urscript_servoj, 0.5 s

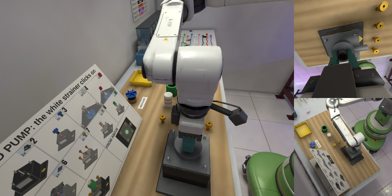R joints 25 87 -106 112 -98 77 -88, 664 197 137, 0 0 -100, -7 -100 0, 32. Torso joints 450. Base. Camera 691 446 494, 23 -74 -63, -97 -21 -10
servoj([0.4332, 1.5230, -1.8433, 1.9469, -1.7158, 1.3377, -1.5370])
rq_move(169)
set_torso([0.450])
set_base([0.000, 0.000, 0.0000])

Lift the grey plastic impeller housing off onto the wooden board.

servoj([0.4393, 1.5335, -1.8138, 1.9579, -1.6966, 1.3625, -1.5380])
rq_move(205)
set_torso([0.453])
